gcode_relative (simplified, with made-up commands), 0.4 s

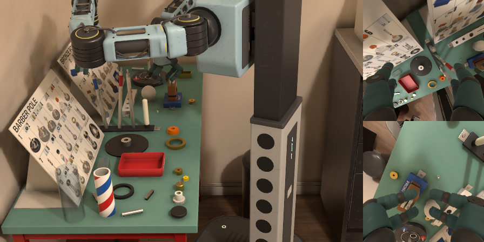R 372 -126 107, 0 0 -100, 54 84 0, 18, tips 19 -17 109, 19 17 109, -19 17 109, -19 -17 109. L 472 162 282, 0 0 -100, -10 -100 0, 112, tips 19 66 131, 19 -66 131, -19 -66 131, -19 66 131. Base. Camera -556 1457 906, 43 -77 -47, -89 -46 -5

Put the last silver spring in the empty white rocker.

T1 G91 G1 X3.5 Y17.9 Z-4.6 A0.0 B0.1 C40.2 S17.9
T2 G91 G1 X0.0 Y0.3 Z0.0
